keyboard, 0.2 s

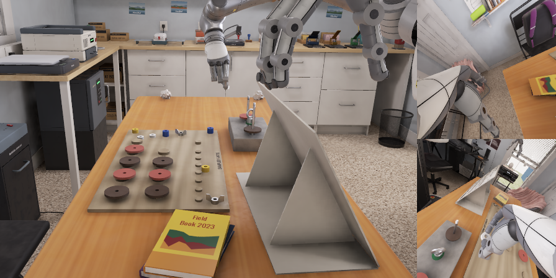R 58 262 1211, 14 99 0, 0 0 -100, 6, tips 17 35 122, 18 68 123, 7 48 70, -11 46 62. L 119 65 393, 0 100 0, 96 0 28, 104, tips 9 10 133, 25 -112 135, 6 -113 135, -11 -113 131. Base. Camera 453, 1 34 94, 100 -2 0

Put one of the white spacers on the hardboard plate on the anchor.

R> d29 s13 q8 x6
